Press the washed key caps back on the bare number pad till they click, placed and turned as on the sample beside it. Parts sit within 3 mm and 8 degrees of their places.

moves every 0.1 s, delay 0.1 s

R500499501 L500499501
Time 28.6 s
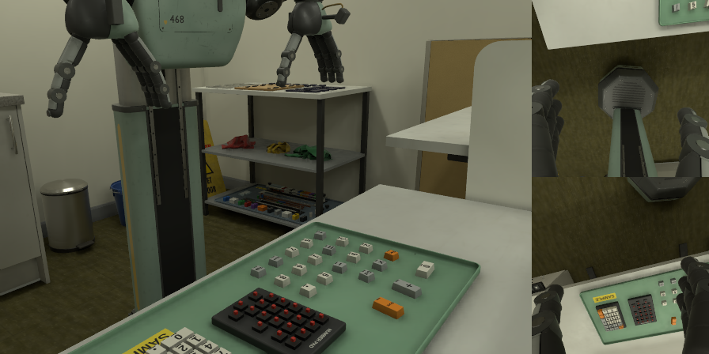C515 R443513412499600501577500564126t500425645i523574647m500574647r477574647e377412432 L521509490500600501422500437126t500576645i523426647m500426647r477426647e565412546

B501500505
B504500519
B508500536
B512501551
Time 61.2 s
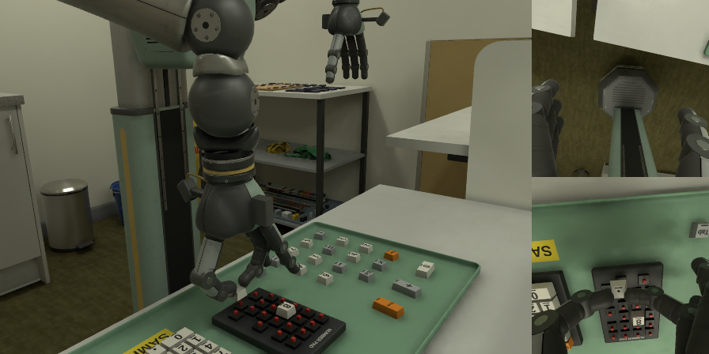C515 R489568376503600503563496577010t500484629i523582643m500511631r477587641e424465399 L544509511499600501446500416126t500576645i523426647m500426647r477426647e568412578

R500499502499501500500
hold
R500498501
hold
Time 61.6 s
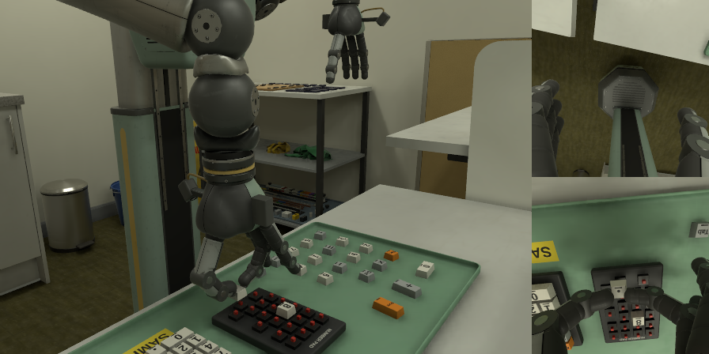C515 R489568376503600502564496577010t500484629i523582642m500511631r477587641e424465399 L544509511499600501446500416126t500576645i523426647m500426647r477426647e568412578

hold
hold
R501499501
hold
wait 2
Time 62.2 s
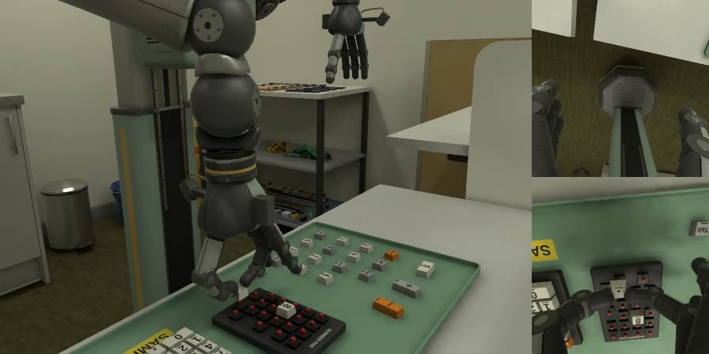C515 R489568376503600502564496577010t500484629i523582642m500511631r477587641e425466399 L544509511499600501446500416126t500576645i523426647m500426647r477426647e568412578

R500500502500499500500
R501502502
R501504502500499500500
R500504501
R499503501
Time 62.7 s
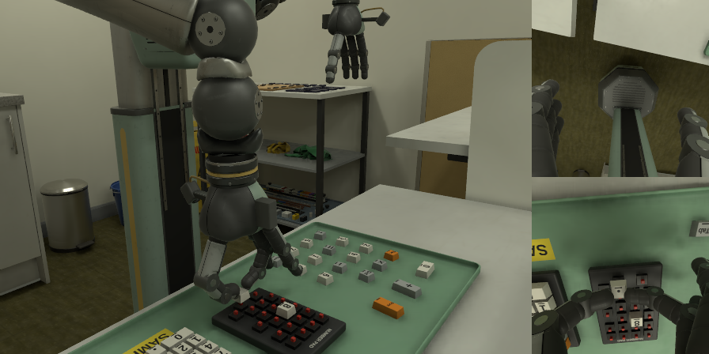C515 R490569376503600503563496578010t500484629i523582642m500511631r477587641e425466399 L544509511499600501446500416126t500576645i523426647m500426647r477426647e568412578

R499502501
hold
hold
hold
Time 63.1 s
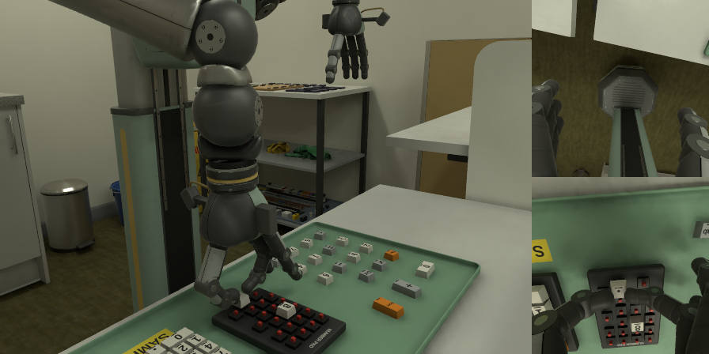C515 R489571376503600503563496578010t500484629i523582642m500511631r477587641e426467399 L544509511499600501446500416126t500576645i523426647m500426647r477426647e568412578

hold
hold
R499499502
hold
R499499501
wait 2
R499499501500500499500t500502499m500496498r500503498
Rt500501500m500499500r500501499
R499498501t500499500m500501500r500501500
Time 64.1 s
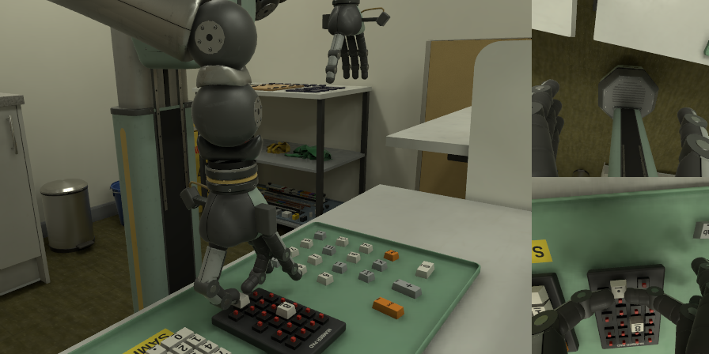C515 R489571376504600503563496578010t500484629i523582642m500512631r477587641e425467399 L544509511499600501446500416126t500576645i523426647m500426647r477426647e568412578

R500497501501500500500
R500494501502500499500t500498500m500501500
R501491502502501499500t500498500i500503499m500503500r500503498
R504493508501501499500t500497500i500510494m500505500r500509494
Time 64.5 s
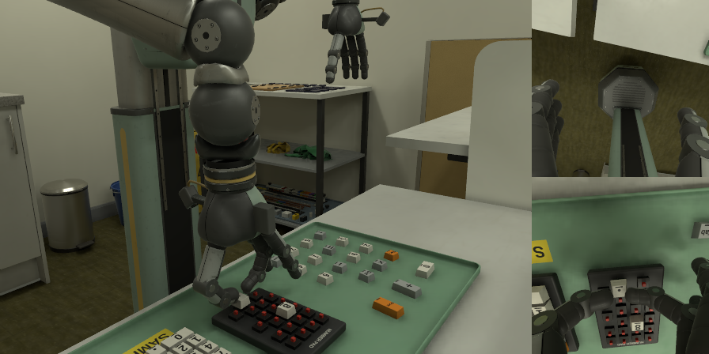C515 R489570376504600504563494578011t500484629i523582642m500512631r477587641e425466399 L544509511499600501446500416126t500576645i523426647m500426647r477426647e568412577

R508497513t500498500i500512493m500504500r500510492
R507501510i500512492r500508494
R503503504i500509494r500508493
R500505501i500508494r500506495
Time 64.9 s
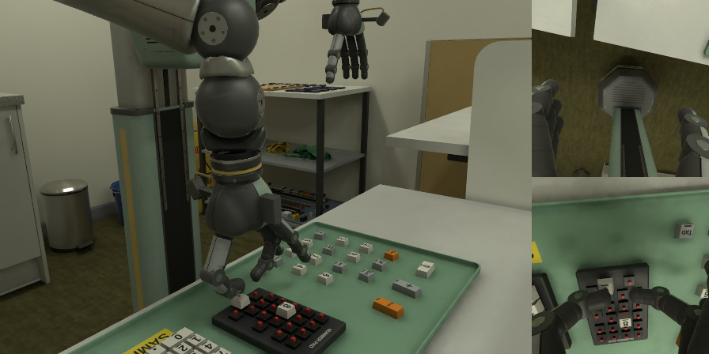C515 R492569380505600505563493577018t500481629i523594636m500517631r477596635e425466399 L544509511499600501446500416126t500576645i523426647m500426647r477426647e568412578

R499505501
R499505501i500503497r500503498
R499506502t500500501
hold
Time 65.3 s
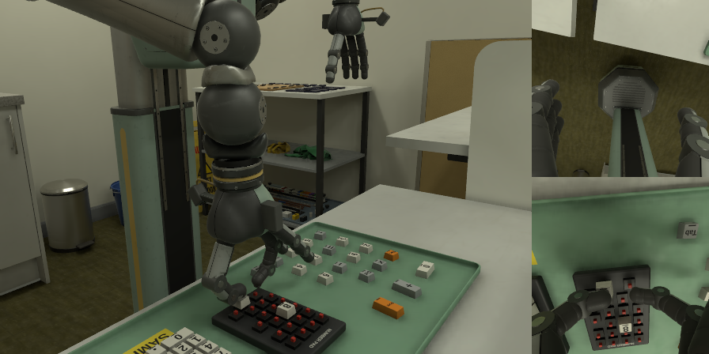C515 R492571379505600505563493577017t500482627i523601630m500517631r477603629e426467399 L544509512500600501446500416126t500576645i523426647m500426647r477426647e568412577

R500505502t500499503
R500504502
Rt500498504
R501502503t500495505m500502500
R503496504t500490505m500506500
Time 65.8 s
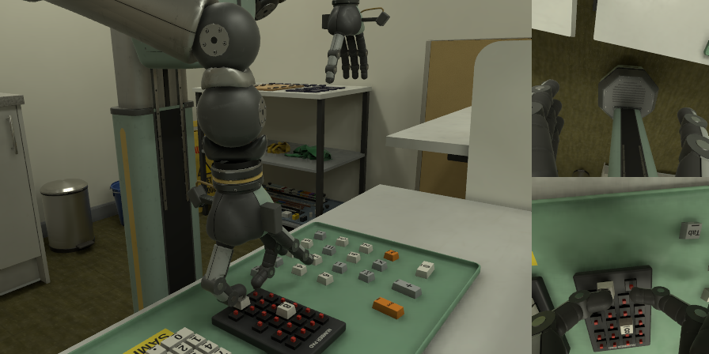C515 R492571379505600505564493577016t500483627i523602629m500517631r477601630e426467399 L544509512499600501446500416126t500576645i523426647m500426647r477426647e568412577

R508489505t500485505m500509500
R523490509500499500500t500484503
R538494515t500494499
R546497519499499501500t500500498e545501503
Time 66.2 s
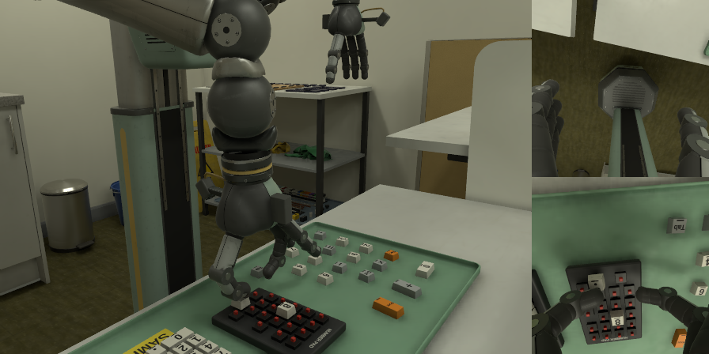C515 R499568382505600505563493578038t500469632i523602629m500525631r477601630e433467399 L543509511500600501446500416126t500576645i523426647m500426647r477426647e568412578

R548498519499499501500t500503498e548501506
R549498519499499501500r500502498e549503510
R549499520499499501500e550504514
R549499520499499500500e551504516
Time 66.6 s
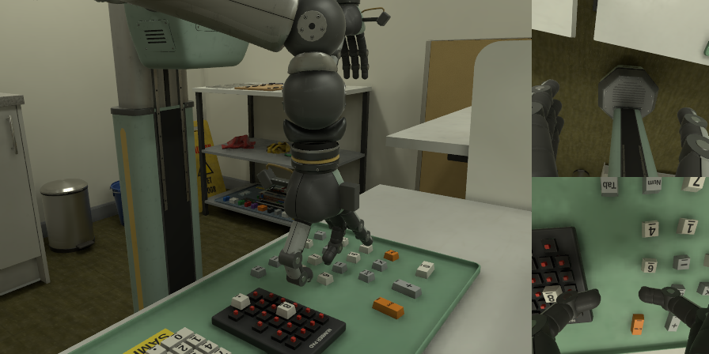C515 R520568389503600504562495578037t500471629i523602629m500526631r477601630e454468403 L544509511499600501446500416126t500576645i523426647m500426647r477426647e568412577

R548499519499499500500e550504520
R548499519499498501500e554504526
R548499519e555504532
R545502518498499500500
